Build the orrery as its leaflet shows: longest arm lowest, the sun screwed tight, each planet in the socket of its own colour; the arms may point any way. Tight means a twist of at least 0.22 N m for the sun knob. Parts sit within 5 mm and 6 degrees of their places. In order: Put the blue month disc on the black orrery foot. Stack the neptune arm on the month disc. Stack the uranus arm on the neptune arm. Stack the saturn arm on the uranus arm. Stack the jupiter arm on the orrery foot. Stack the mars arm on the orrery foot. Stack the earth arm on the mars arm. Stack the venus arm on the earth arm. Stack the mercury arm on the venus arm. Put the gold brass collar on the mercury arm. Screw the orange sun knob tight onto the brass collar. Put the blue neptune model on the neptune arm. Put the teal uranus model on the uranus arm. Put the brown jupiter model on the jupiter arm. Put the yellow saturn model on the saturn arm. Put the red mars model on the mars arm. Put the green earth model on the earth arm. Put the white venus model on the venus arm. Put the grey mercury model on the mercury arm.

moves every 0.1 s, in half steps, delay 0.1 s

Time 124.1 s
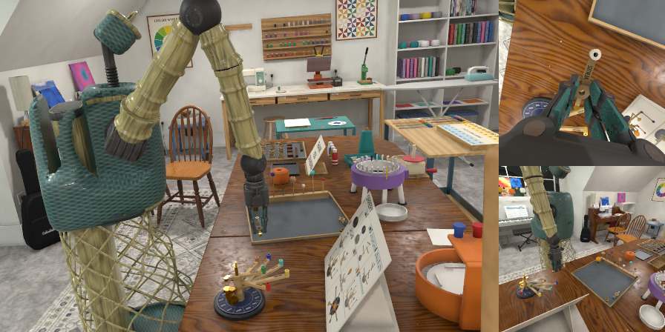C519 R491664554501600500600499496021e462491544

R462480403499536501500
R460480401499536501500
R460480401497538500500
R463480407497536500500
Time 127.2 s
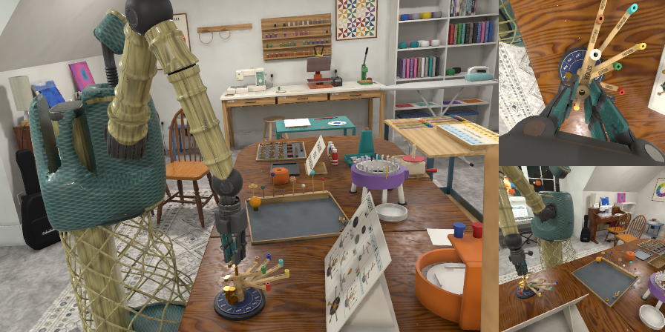C519 R475663510500600500587500451021e438491517

R499512501
R499506501
hold
hold
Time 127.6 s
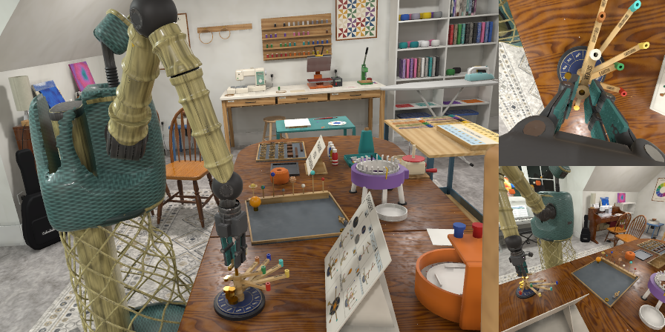C519 R475664510500600500587500451021e439492517

hold
R500510503
R500520503
R500532500
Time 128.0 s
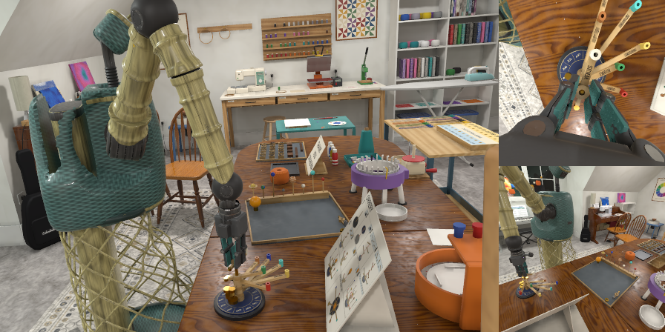C519 R475666510500600500587500451021e442493517

R500538500
R499536501
R500524500
R500514500
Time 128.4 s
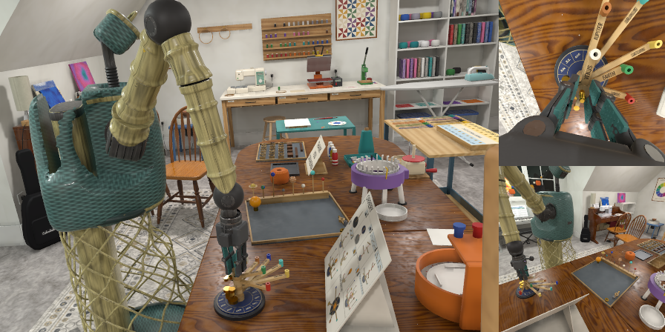C519 R475672510500600500587500451021e448498516

R499508501499500499515
R500506503
hold
R500502500
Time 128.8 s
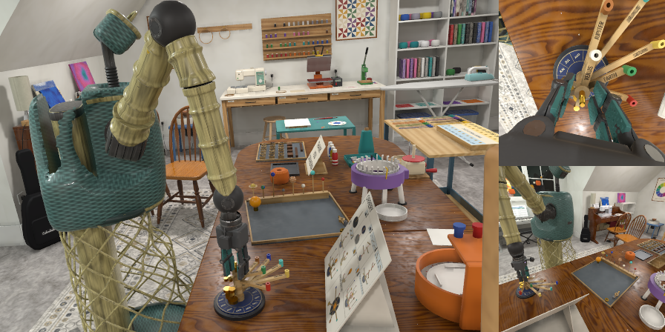C519 R475674510500600500587500451036e451499517

hold
hold
hold
hold
R500486500
